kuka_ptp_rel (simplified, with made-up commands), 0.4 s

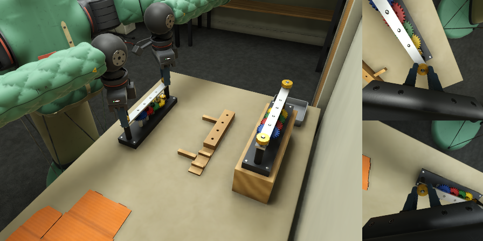R joints 101 36 -90 127 101 -90 39, 557 -28 97, 0 0 -100, -79 61 0, 25. L joints 102 58 -89 140 102 -93 -34, 494 192 97, 0 1 -100, -89 45 0, 25. Torso joints 466. Camera 1104 -322 606, -55 52 -66, 71 70 -5

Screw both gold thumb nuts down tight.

R: PTP_REL {A1 2.88, A2 -0.11, A3 -3.03, A4 -0.05, A5 1.16, A6 2.35, A7 45.69}
R: GRIP(0.0)
L: PTP_REL {A1 -2.18, A2 0.04, A3 2.45, A4 0.05, A5 -0.29, A6 -1.21, A7 -46.44}
L: GRIP(0.0)
